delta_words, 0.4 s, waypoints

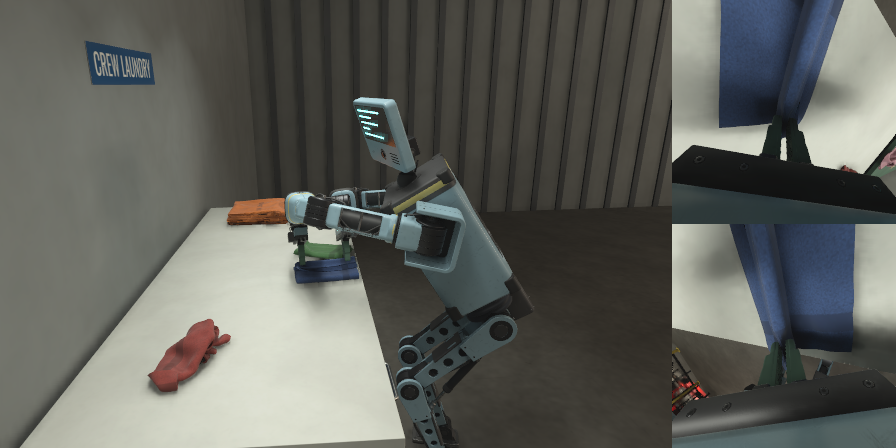R 29 624 1589, 9 89 -44, -18 45 87, 8. L -137 625 1561, 8 89 -44, 18 -45 -88, 8. Base. Camera 1489, -1 29 96, 100 2 0

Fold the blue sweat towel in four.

R left 5 down 18 away 23 tipnear 5 tipright 1 close 3 L left 5 down 20 away 23 tipnear 5 tipright 1 close 4
